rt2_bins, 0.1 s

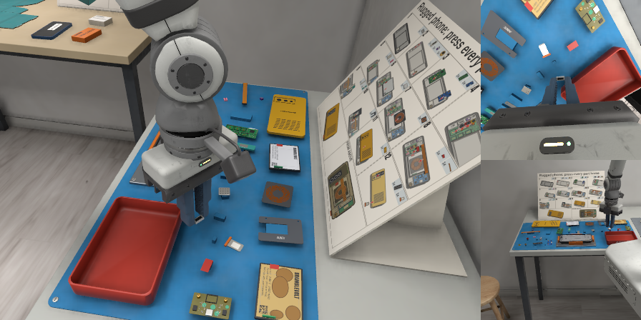R 513 6 50, 0 0 -100, -83 -56 0, 14. Camera 502 -311 407, 17 75 -64, 98 -18 5

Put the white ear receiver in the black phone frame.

0 128 143 131 128 128 158 230
